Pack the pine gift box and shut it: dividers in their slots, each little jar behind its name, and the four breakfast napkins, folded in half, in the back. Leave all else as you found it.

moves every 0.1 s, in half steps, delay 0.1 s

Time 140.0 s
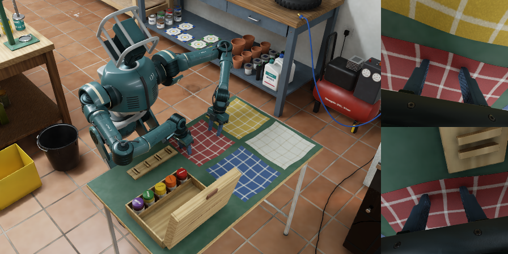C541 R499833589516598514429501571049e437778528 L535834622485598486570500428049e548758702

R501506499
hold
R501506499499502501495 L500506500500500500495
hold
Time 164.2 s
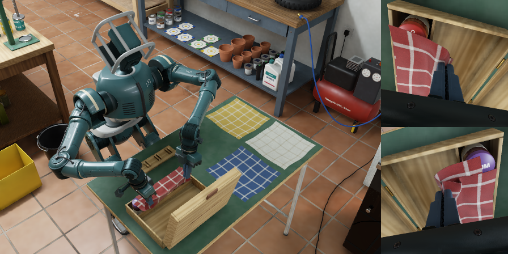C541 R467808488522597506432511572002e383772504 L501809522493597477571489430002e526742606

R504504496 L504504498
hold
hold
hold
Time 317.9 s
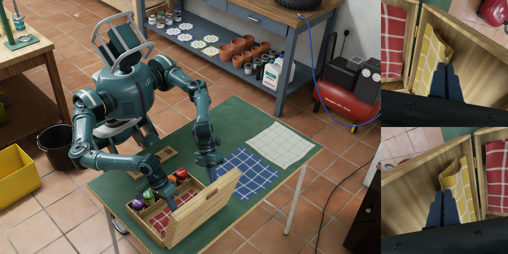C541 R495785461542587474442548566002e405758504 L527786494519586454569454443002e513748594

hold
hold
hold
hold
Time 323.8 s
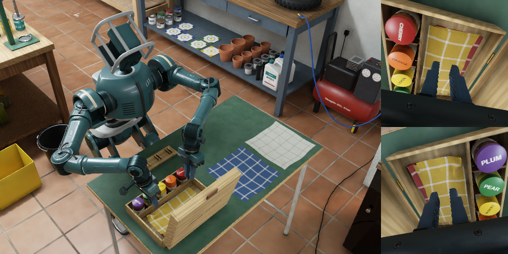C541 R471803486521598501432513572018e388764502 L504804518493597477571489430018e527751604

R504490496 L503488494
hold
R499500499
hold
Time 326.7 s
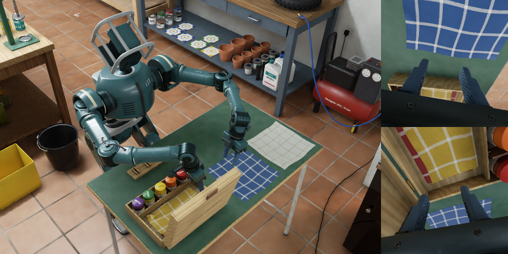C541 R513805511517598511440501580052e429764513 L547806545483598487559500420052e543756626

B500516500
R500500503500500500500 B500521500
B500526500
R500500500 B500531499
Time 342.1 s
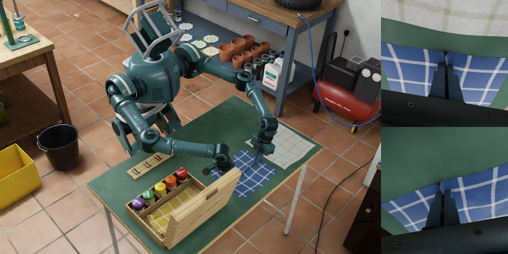C541 R548832539518598511440502580002e463777545 L583834569483598488559501419002e571771648

R501480499500496500500 L499482501501496499500
R501468499500494500500 L499470501499494499500
R503456500500492503500 L499458501499494499500
R503448500500492503500 L499446501500494500500
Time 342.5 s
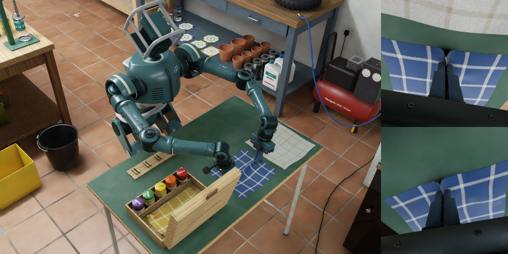C541 R548829538517598512438501579002e464775545 L583830570484598488561500421002e572769649

R504436498500492500500 L497436503501492501500
R503430497500492500500 L497428503500492500500
R501424499500492500500 L497424503500492500500
R500422500500492500500 L494424503500492500500
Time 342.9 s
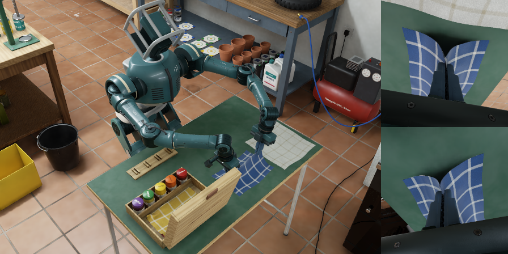C541 R548816538516598513434501575002e466768546 L582817570485598487565500424002e573762651

R497422503500492500500 L490424504500492500500
R490424507500494500500 L485424510500494500500
R479430516 L476428519
R468436522500498500500 L468434525
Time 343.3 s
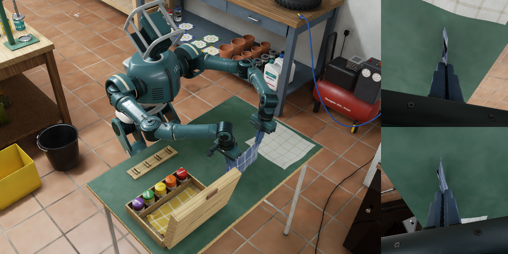C541 R547800539515598513430501571002e466760546 L581801571486598486569500428002e573755653

R455446529 L457446528
R446460534 L447460532
R440474537 L437474534
R434486537 L433484536
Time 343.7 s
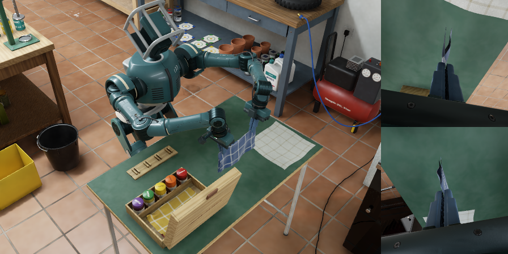C541 R538788544515598513429502571002e457756541 L572790577486598486569500428002e575749660

R430494539 L432492537e508486532
R430498539 L430496539501498501500
R432498540 L430498539
R432498540504500501500 L430500536
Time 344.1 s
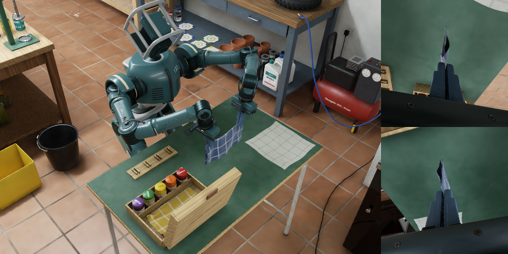C541 R525786552515598512429502571002e445757536 L558787585486598486570500428002e577746667

R432498537 L430498536
R430498536 L430498536
R429500532 L429498532
R427500525 L427500522
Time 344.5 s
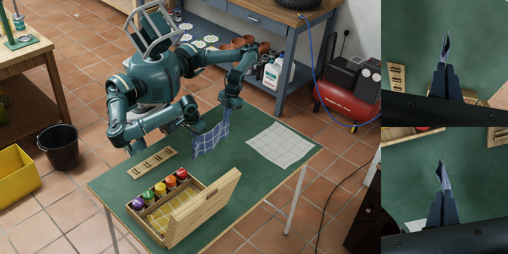C541 R510786560515598513430501571002e433758533 L543787593486598486570500428002e578745670

R425502509 L424502508
R422504495 L423502493e483480462
R426504479 L424504478
R430504469 L430504469
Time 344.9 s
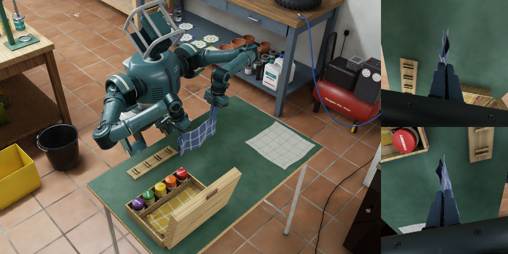C541 R494786562515598514430501571002e419760532 L528787595486598486570500429002e576743666

R433506464 L433506464
R435506463 L437504462
R441504466 L441504463
R451504470 L450504469
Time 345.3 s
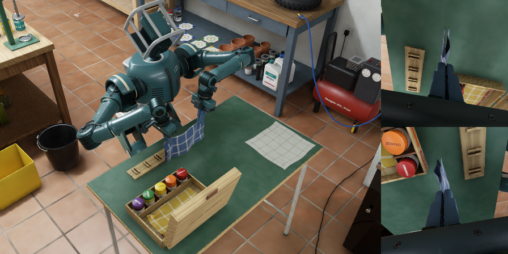C541 R480787555515598514429501571002e403762534 L513788588486598487570500428002e570740653

R461504477 L461504477
R468504481 L470502482
R478502488 L480502486
R488500492 L487502490
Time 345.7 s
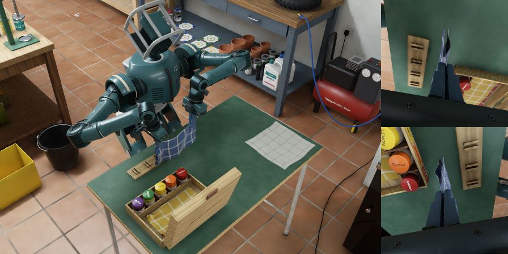C541 R471788550515598514429501571002e393763537 L504789583486598486570500428002e564739645

R496500496
L497500500
hold
R500500500
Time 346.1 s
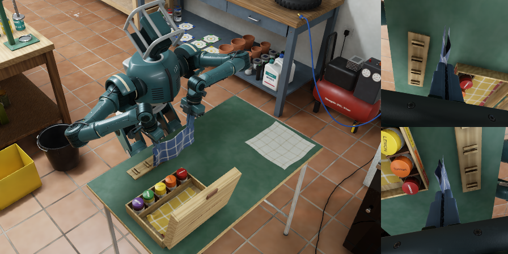C541 R470788549515598514429500571002e391763538 L503789582486598486570500429002e563739644

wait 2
B500499500
B500496500
B500491500
B500484500
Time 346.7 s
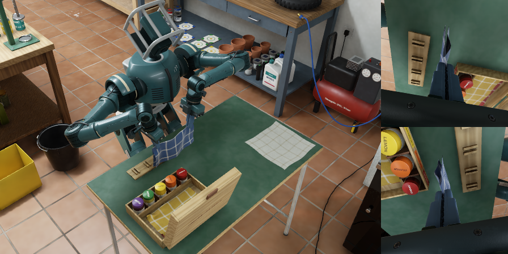C541 R469788548515598514429500571002e391763537 L502789581485598486570500428002e563739643

B500478500
B500473500
B500469501
B501466501
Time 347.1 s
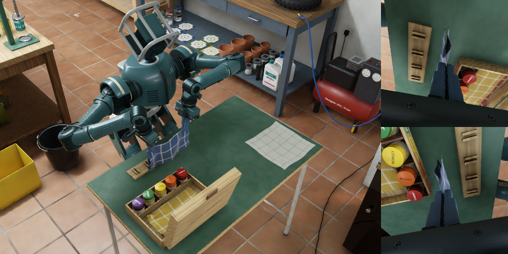C541 R463788543515598514429500571002e385763532 L496789576485598486570500428002e557739638

B501464500
B500463500
B500464500
B500466501
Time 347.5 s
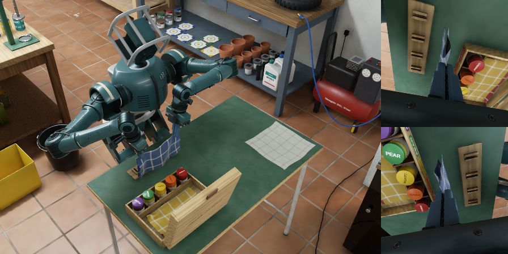C541 R453788532515598514429500571002e374763521 L486789565486598486570500429002e546739627

B500469500
B500473500
B500478500
B500484501
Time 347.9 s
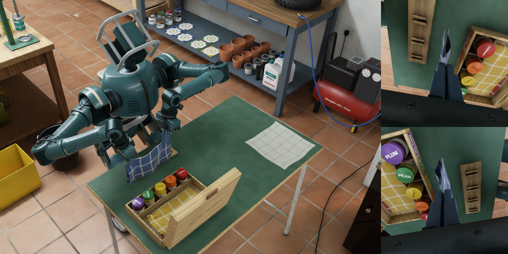C541 R443788523515598514429500571002e365763512 L476789556486598486570500429002e537739618

B500490500
hold
hold
hold
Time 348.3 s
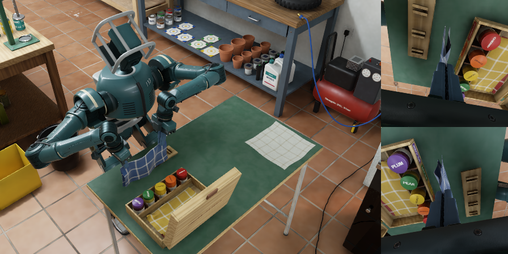C541 R440788520515598514429500571002e361763509 L472789553486598486570500429002e533739615

hold
hold
hold
hold
R503502497 L503502497
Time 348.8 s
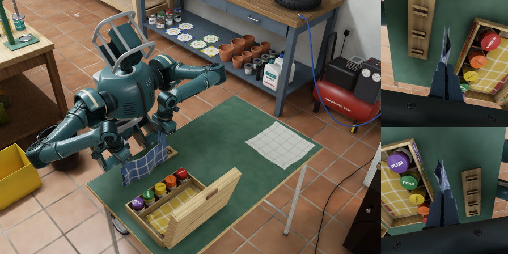C541 R440788520515598514429500571002e362763509 L473789553486598486570500429002e533739615

R507504493 L507504493
R511510486 L512510484
R518514478499500499500 L518514478499500499500
R523520470497502497500 L525518471
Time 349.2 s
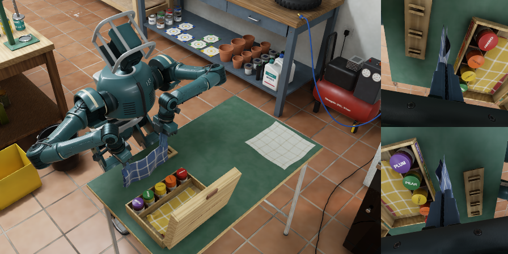C541 R441789518515598514429500571002e362763508 L474790551486598486570500429002e533740615

R527522465 L530520465
R530524463497500497500 L534522461496500499500
R532526461497500497500 L534524461
R532526461497502497500 L534526461497498497500
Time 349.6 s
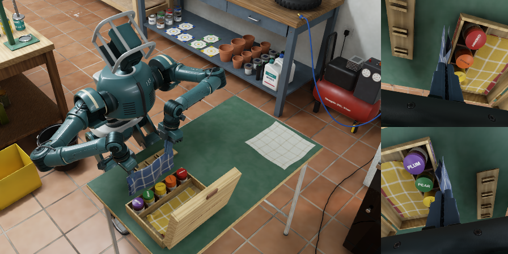C541 R447794511517598513430503571002e366765507 L481795543486598484570498428002e533743613

R533528462497502497500 L534528461497498497500
R532530464496500496500 L533528462496500496500
R532530464496500496500 L533530462496500496500
R532532464496502496500 L532532464496498496500
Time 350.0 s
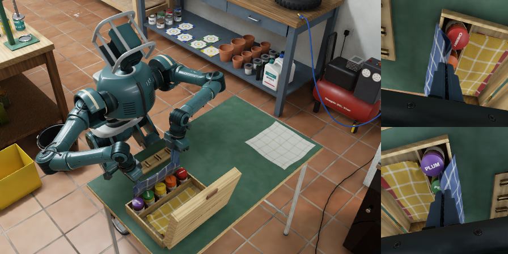C541 R454800503519598511430506571002e371767505 L488801535488598482570495429002e533747611

R532534464496502496500 L535532464496498496500
R532532467494502494500 L533532465496498496500
R532532467494502494500 L533532465496498496500
R530532465494502494500 L533532465494498494500
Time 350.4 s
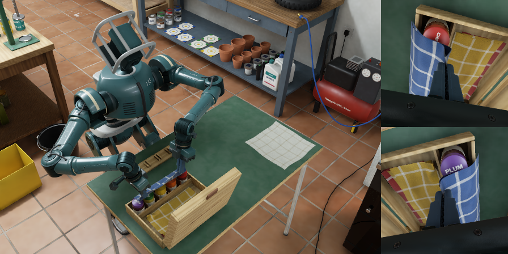C541 R461806496522597508431510572002e376770505 L494807528491598480571492430002e532752608

R532534464494502494500 L535532464494498494500
R533534465494502494500 L535532464494498494500
R533532465494502494500 L535532464494498494500
R530530465493502496500 L535532464494498494500
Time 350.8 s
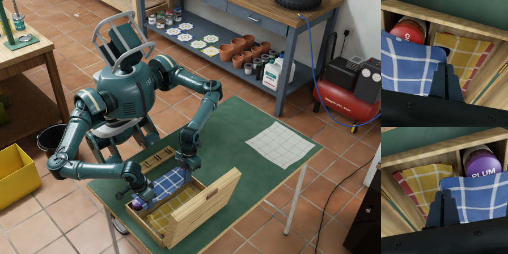C541 R468813488526597504433515572002e380773504 L502814520495597476571487431002e530756605

R530532465494500494500e524506498 L535532464494498494500
R532532464494502494500 L535530464494498494500
R533528465494502494500 L535528464494500494500
R533526465494502494500 L535526464493500493500
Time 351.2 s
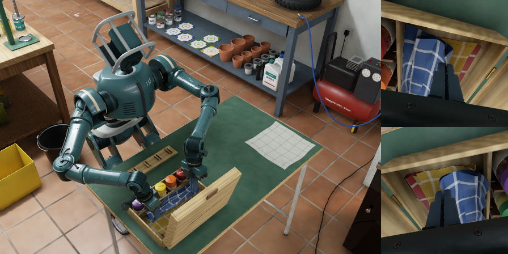C541 R475820481529596500434520573002e386774504 L509821513499596473571482432002e527760602

R532524464494502494500 L533524465494498494500
R530518468494502494500 L530518468496498496500
R525512474 L526512473496498496500
R517506483497500497500 L518506481
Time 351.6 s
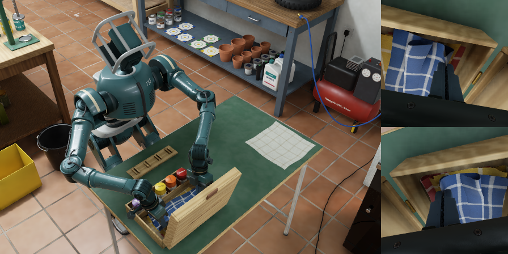C541 R481824474532595496436525572002e392777504 L515825506502595469571477434002e522764598

R510504490497500497500 L511504488
R503502494 L504502496499500499500
L501500499
hold
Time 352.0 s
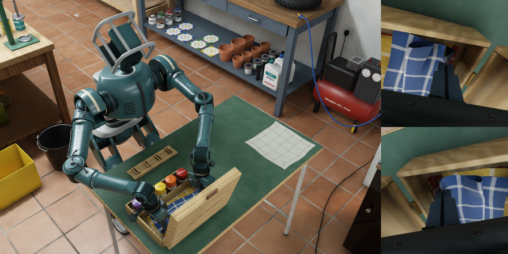C541 R483825472533594495436526572002e395777504 L517826504504595468571475434002e520766596

hold
R500500500
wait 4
R500496500 L500498503
R500492500 L500492503
R499482501 L499484504
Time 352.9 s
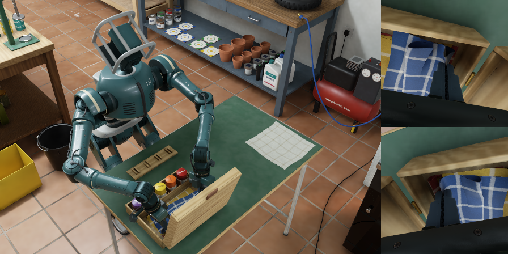C541 R483825472533594495436526572002e395777504 L517826504504595468571475434002e520766597

R499476501 L496476504
R499466501499502499500 L494468506499500499500
R497458503 L494460506
R497450503497500500500 L496450507497500500500
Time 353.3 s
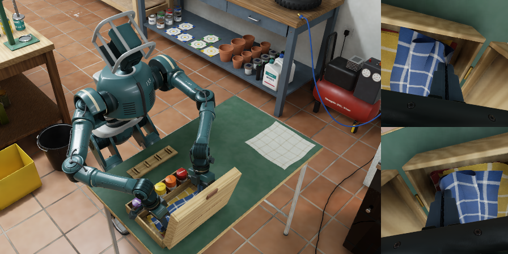C541 R483820473534594495436527572002e394775504 L517821505504594467571474434002e522763598

R500444503497500497500 L496444507497500500500
R499440501497500497500 L497440506497498497500
R499438501497500497500 L497438503497498497500
R500438500497502497500 L499438501496500496500
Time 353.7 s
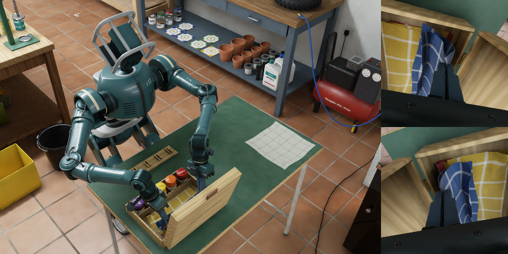C541 R482809473535593493437529572002e393771503 L516810506505594466571472435002e524756600

R501438499496502496500 L500438500496500496500
R503438497496502496500 L501438499497498494500
R504440493494502494500 L506440494496498496500
R512442487494502494500 L512442487494498494500
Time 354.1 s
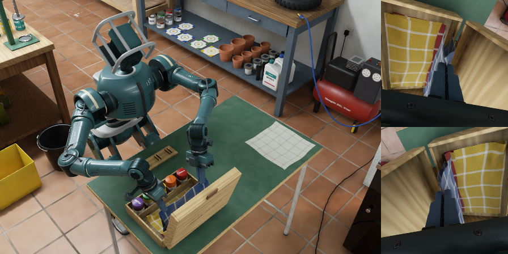C541 R482796473537592490439533572002e393766503 L516797506508593463571468437002e524750601

R519446480494502494500 L518446481493498493500
R528454471493502493500 L526454473491498492500
R532466464491502492500 L533464465491498492500
R535484464491502492500 L535484464493498493500
